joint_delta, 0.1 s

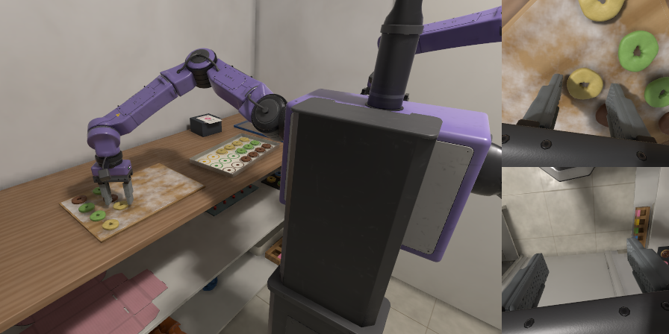R joints 144 8 69 100 116 90 -132, 355 56 267, 0 0 -100, 0 100 0, 94. L joints 146 65 -116 96 90 -73 -103, -162 639 36, 0 0 -100, -62 78 0, 53. Torso joints 692. Base. Camera -547 -98 534, 74 50 -46, 57 -82 2

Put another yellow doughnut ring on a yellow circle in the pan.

R500501500501500500500500 L502510512500505523484500 B500500500
